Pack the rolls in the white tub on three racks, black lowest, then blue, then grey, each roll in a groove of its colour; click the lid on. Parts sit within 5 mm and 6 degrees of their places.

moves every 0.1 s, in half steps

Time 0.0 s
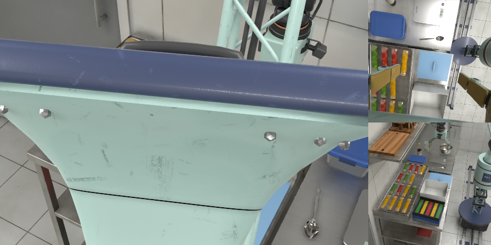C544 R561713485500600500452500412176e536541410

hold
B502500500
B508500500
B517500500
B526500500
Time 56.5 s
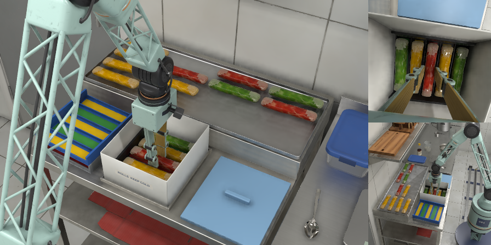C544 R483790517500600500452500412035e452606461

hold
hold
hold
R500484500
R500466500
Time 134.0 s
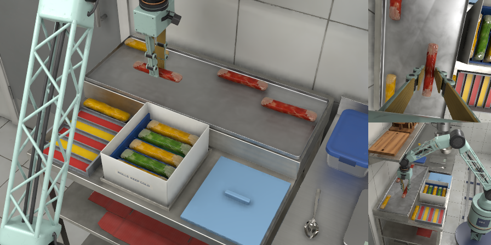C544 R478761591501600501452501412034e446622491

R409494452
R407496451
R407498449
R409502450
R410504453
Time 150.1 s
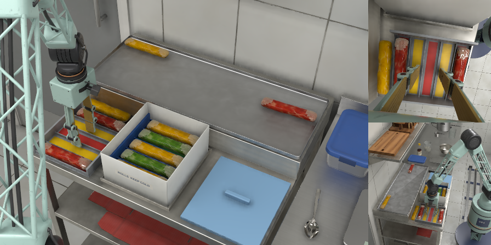C544 R420794545500600499453500412066e419611480

R500510500
hold
hold
R500498500500500500476
R500500500
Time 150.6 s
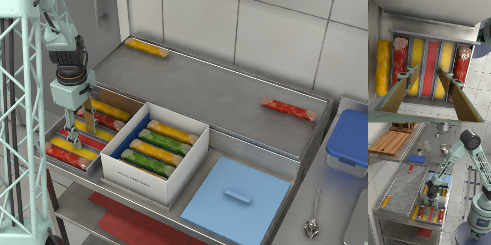C544 R420795545500600500453500412066e419612480

hold
hold
hold
hold
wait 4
R500482500
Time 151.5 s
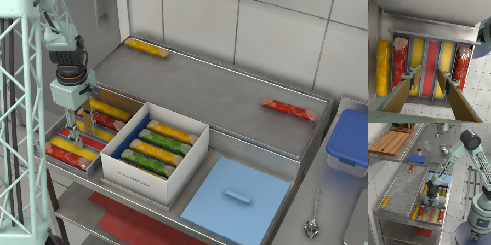C544 R420795545500600500453500412051e419612481

R500462500
R500436500
R499420502
R500410500
R500412500
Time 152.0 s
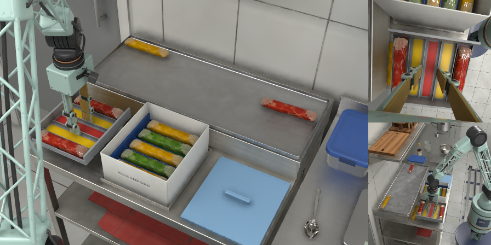C544 R420778545500600500453500412051e419605468

R500422500
R503434499
R517446493
R535458484
R561474474
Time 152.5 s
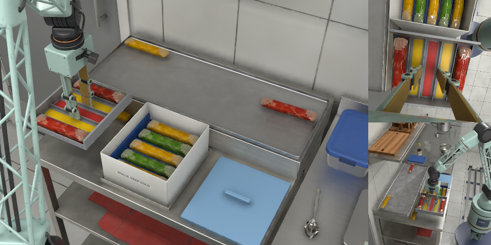C544 R424762543500600500453500412051e420599455

R582492464
R592498459
R590500459
R590498459499502496500
R590500459
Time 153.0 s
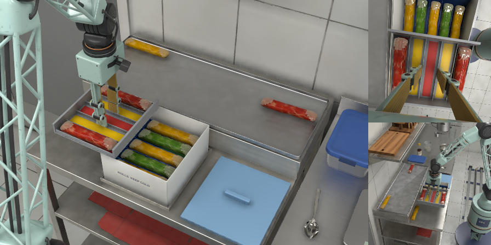C544 R445761534498600501453500412051e429597447

R590498459
R591498461
R590498459
R586500459497502495500
R575500466
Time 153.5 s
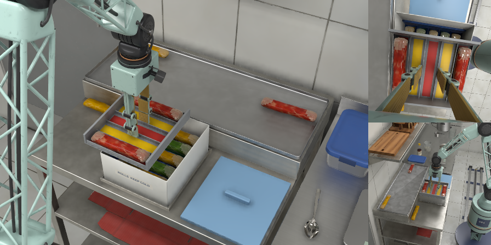C544 R472761522498600501452500412051e438597442

R562498473
R544498481
R530500487
R515500494
hold
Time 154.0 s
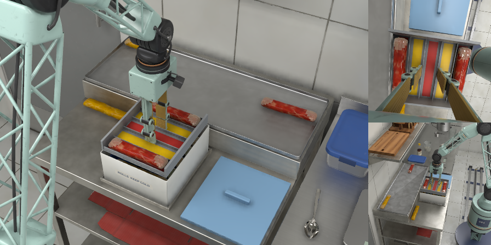C544 R483762517500600500452500412051e441597441

hold
hold
hold
R500506500
R500518500
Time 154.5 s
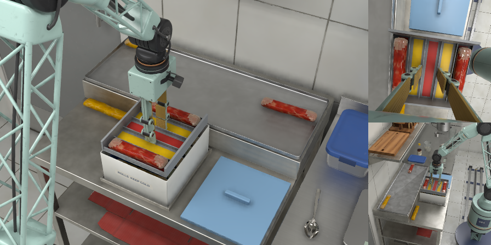C544 R483762517500600500452500412051e441597442

R500526500
R500528500
R500532500
R500536500
R499530497
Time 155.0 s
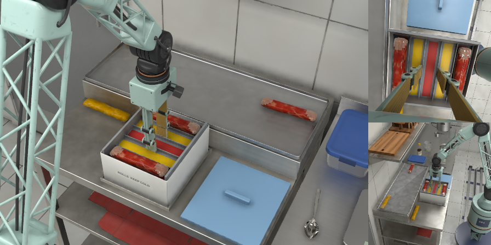C544 R483772517500600500452500412051e445599448

R500520500
R500508500
R500504500499500502511
hold
R500498500500500500500
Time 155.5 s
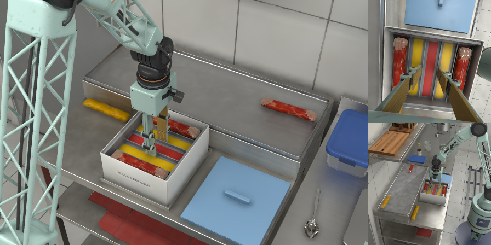C544 R483775517500600500452500412061e446601450

hold
hold
hold
R500476500
R499454504500500500492
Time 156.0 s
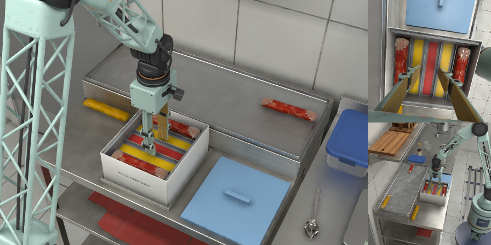C544 R483773518500600500452500412062e445600449

R495440528
R493448559
R490468585
R489490602
R487502612
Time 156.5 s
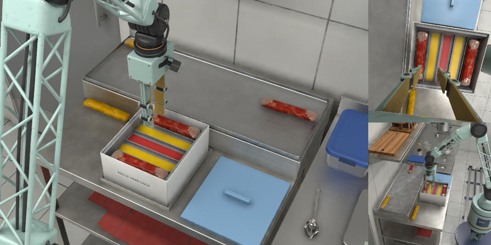C544 R480762537500600499452499412054e443601453

R487502612502502501500
R487504614
R487504612
R485504611
R485502611
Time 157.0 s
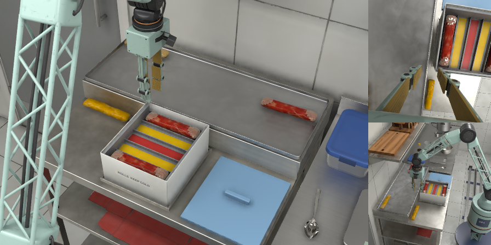C544 R477762567500600498451498413054e444611474

R487504614
R487506612
R487508612504502499500
R487508612
R487508612
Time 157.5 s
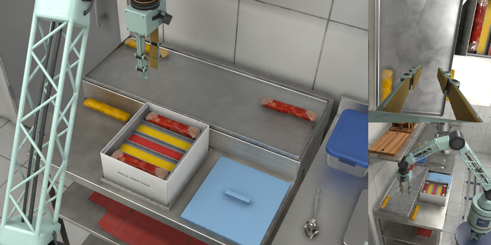C544 R473763597500600498450498413054e445624495

R485508611
R487508612
R487508612
R487508612506502500500
R486508609
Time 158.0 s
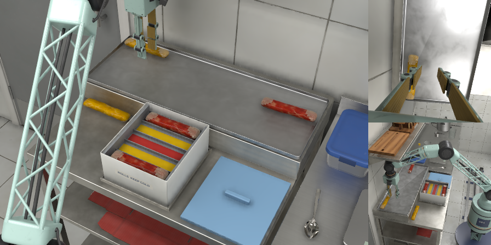C544 R470764626500600498449499414054e444643515

R487510599
R491514583
R495514559
R495514539
R498510518
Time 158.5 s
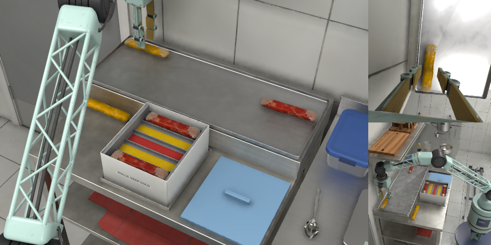C544 R467766643500600499449499414054e444660529

R500506506
R502500501502500501500
hold
R500502500
hold
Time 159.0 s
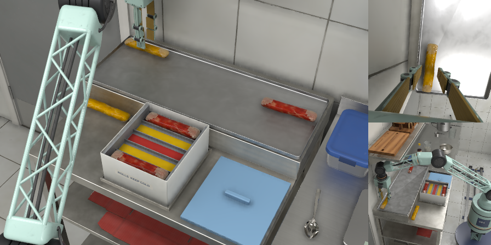C544 R468767643500600500449500414054e444660529

hold
R500514500
R500526500
R500528500
R500518500500500500494
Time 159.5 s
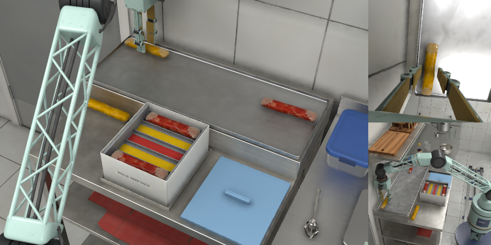C544 R467771643500600500449500414054e444661530

R500510500
R500506500500500500480
R500502500
R500502500
hold
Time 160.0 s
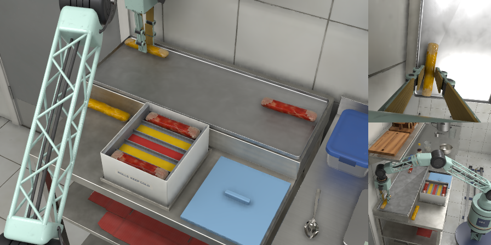C544 R467772643500600500449500414035e444662530

R500504500500500500496
hold
hold
R500494500503500499496
R500484500505500497509
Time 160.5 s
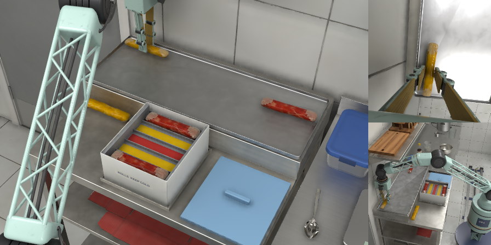C544 R467772643500600501449501414033e444661530

R500470500505500497510
R499462502506500496500
R500468500506500496500
R500474500505500497490
R502486501
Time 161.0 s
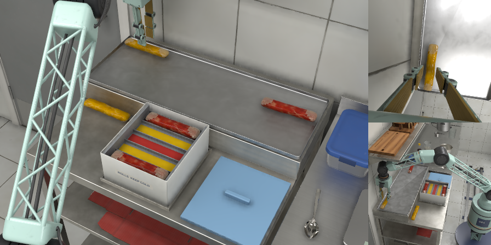C544 R468764643503600506450507414043e443654525

hold
hold
R500508500495500503521
R500514500492500504500
R501518503492500504500
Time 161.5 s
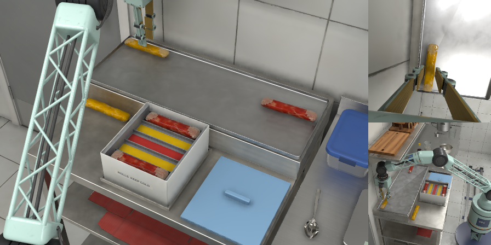C544 R468766643501600502449503414045e443657527

R500512500494500504500
hold
hold
hold
hold
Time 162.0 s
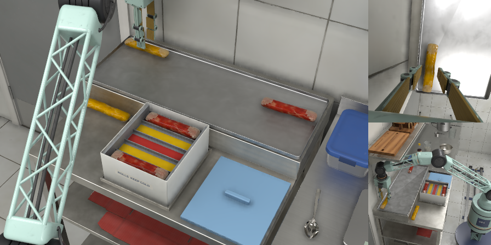C544 R468767643500600500449500414054e444660529

R500514500498500499500
R500526500
R499530502
R500518500500500500494
R500510500
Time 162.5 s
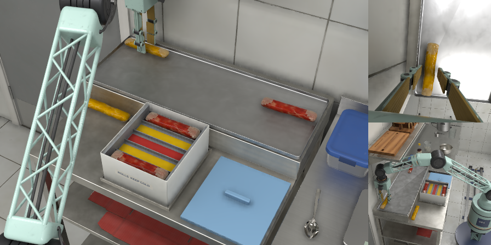C544 R468772643500600499449499414054e444662531

R500506500502500501479
R500502500
R500502500500500500500
hold
hold
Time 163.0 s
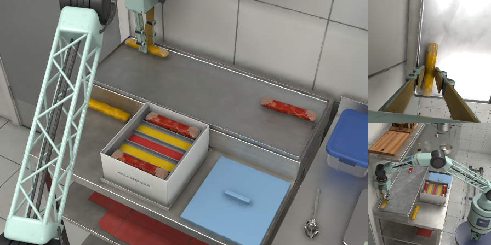C544 R468773643500600500449500414035e445662530

hold
R500494500503500499500
R500484500505500497500
R501470498506500496500
R500462500506500496500
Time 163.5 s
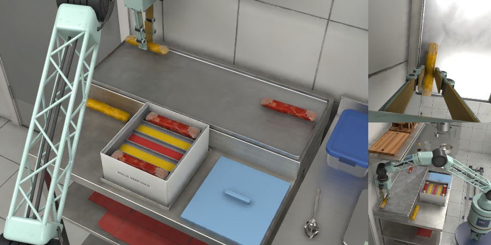C544 R468769643502600503450504414034e444658528

R500466500505500497500
R500472500505500497500
R500484500
hold
hold
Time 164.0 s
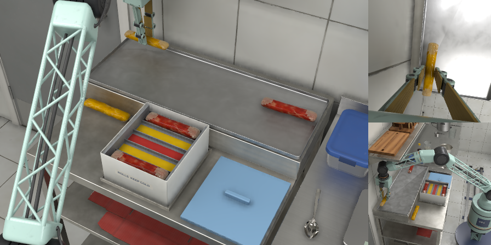C544 R468764643503600506450507414034e443654525

R500498500
hold
hold
R503494484
R506490464
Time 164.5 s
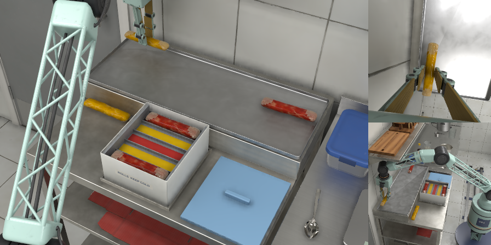C544 R468764641503600506450507414034e443653524

R510488440
R513492424
R518492409497500501500
R520492399
R519494394496498501500
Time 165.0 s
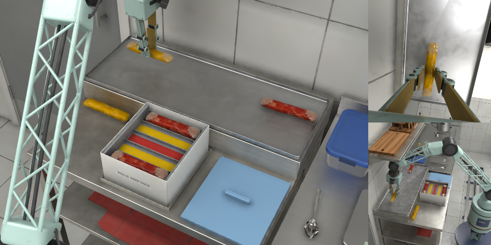C544 R472762621503600507450507414034e444635508

R517494394
R519492394493500502500
R519494394
R520494397493498502500
R518494396
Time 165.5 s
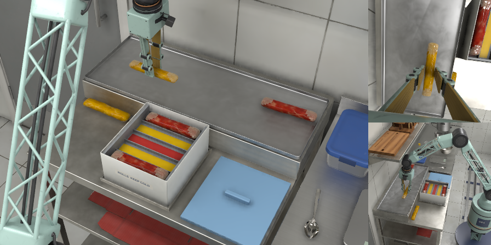C544 R477761592502600505451506413034e445620489

R518494396
R519494394493500502500
R519496394
R520498397
R518496396494500500500
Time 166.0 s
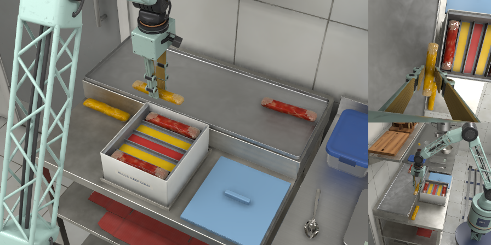C544 R482760564501600504451504413034e446609470

R520498397
R518498396493500502500
R520498399493498502500
R518498411
R514498427494500500500
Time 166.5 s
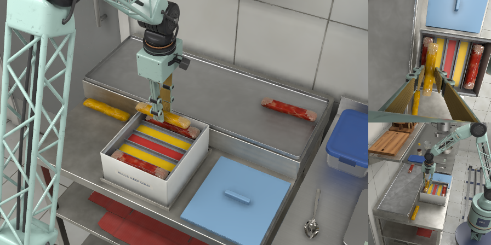C544 R487760537500600503452502412034e445601452

R510498446
R507498467
R505498485
hold
hold
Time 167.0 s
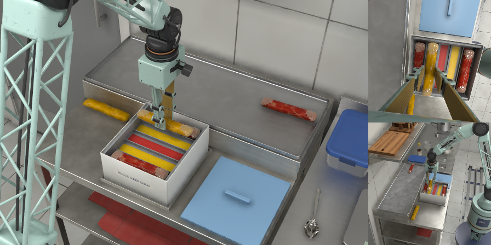C544 R489760528500600501452501413034e445599448

R499500502496500499500
hold
hold
R501514498
R501530498
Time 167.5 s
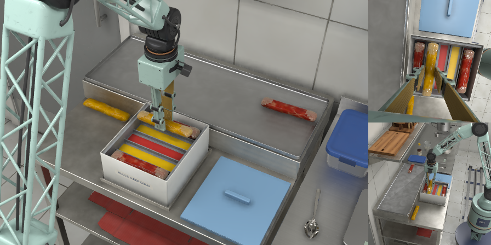C544 R488762528500600499452500413034e445600449

R500540500
R500536500
R500530500502500501500
R500524500502500501506
R500512500
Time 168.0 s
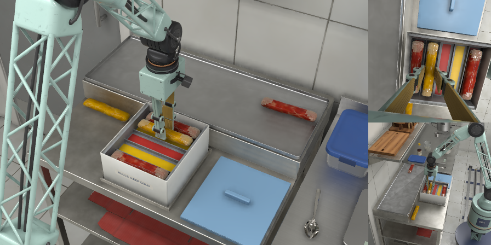C544 R488771528500600500452500413036e449603455

R500504500
hold
hold
hold
R495474503
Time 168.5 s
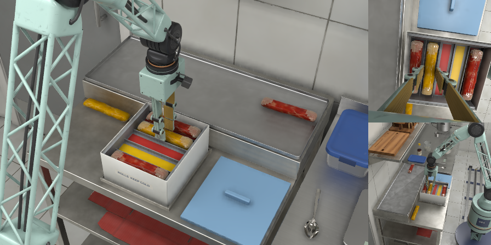C544 R488771528500600500452500413040e449603455

R486452510500500500503
R462452525505500497503
R439476543508500494503
R419490553511498493500
R414500560513498494500
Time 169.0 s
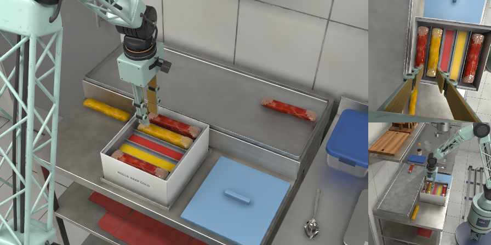C544 R474762538505600506452508412043e439599450

R412506561515500494500
R412506561514500496500
R410504560516500497500
R412506561516500497500
R410504560516498497500
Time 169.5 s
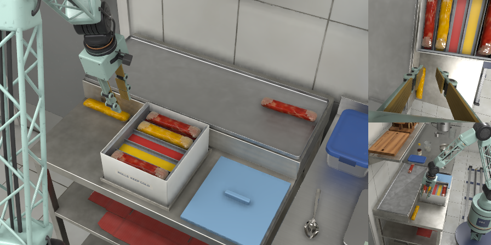C544 R452763552511598516453520414043e428600454

R411508563516498497500
R414514561516498495500
R424526563516498495500
R448552559516500497500
R478576552511500499500
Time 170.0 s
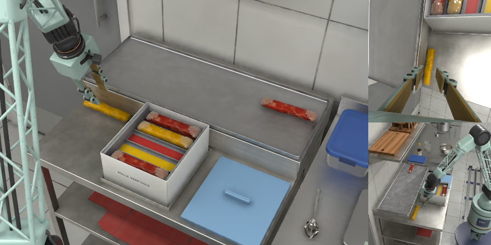C544 R432772570518594529455534418043e417603465

R499582540508498501500
R509572529508498501500
R511552517
R509536511
R505516504
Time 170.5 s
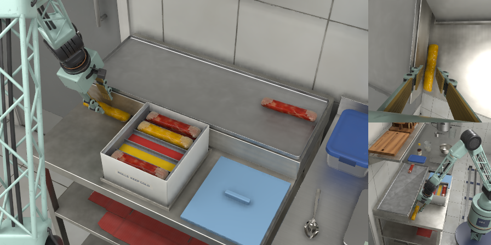C544 R433786576518593532455536418043e418612480

hold
hold
hold
R502514501
R502524501
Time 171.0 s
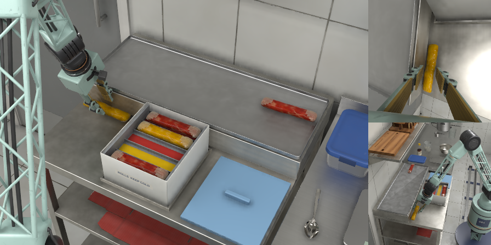C544 R434789576518593532455537418043e418612481

R501530503
R500524500
R499514497497500501500
R497504495495500503500
R496500492490500505500
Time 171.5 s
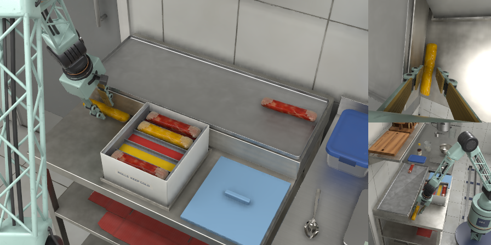C544 R433793576517594530455534418044e418615485

R495502490487500506500
R496502488484500509500
R496502488482500511500
R493504489477500513500
R490504486474500514497
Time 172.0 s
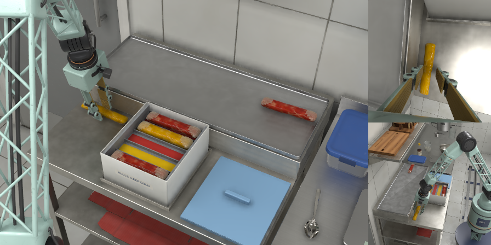C544 R432792573508599514452516414044e421616487

R492506487476500515500
R492508487476500515500
R494508487474500514500
R494510487471500516500
R494512485473500516500
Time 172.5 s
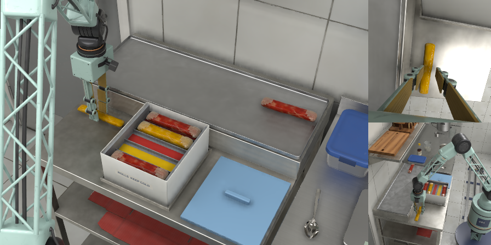C544 R430791570498600495452494413041e425621494

R494512485474500514500
R492510485474500514500
R493510489474500514500
R497508490479500512500
R498508493484500509500
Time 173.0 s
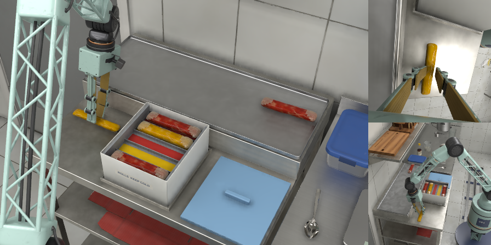C544 R429792568486595474454470416039e430629504

R498506493489500507500
hold
hold
hold
R503492503
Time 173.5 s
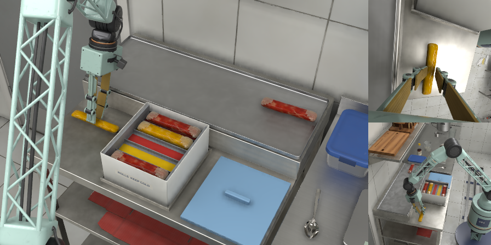C544 R428792567484594470455466417039e431632507

R506478506498500499506
R508472509
R506476508500500500500
R503486505
hold
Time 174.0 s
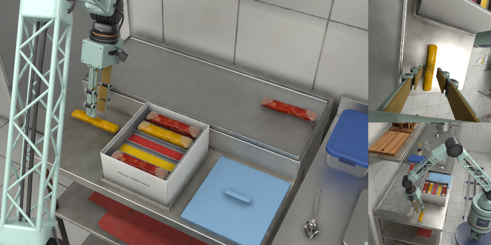C544 R430787569484594470455466417049e432630505

hold
hold
hold
hold
R499508497500500500497
R497518495
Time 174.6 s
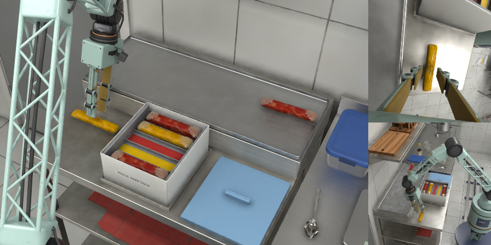C544 R429787569484594470455466417049e432631505

R496522492
R496520492
R496518494
R496518494
hold
